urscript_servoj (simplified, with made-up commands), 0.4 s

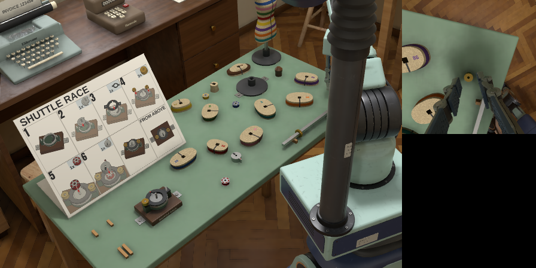R joints 13 49 -19 92 22 42 -2, 516 -241 53, 0 0 -100, -64 -77 0, 33. Torso joints 406. Base. Camera -658 535 1042, 74 -19 -65, -33 -94 -10
servoj([0.2214, 0.8630, -0.3401, 1.6051, 0.3884, 0.7387, -0.0420])
rq_move(195)
set_torso([0.406])
set_base([0.000, 0.000, 0.0000])

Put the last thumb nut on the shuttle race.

servoj([0.2258, 0.8881, -0.3299, 1.6032, 0.3956, 0.7142, -0.0446])
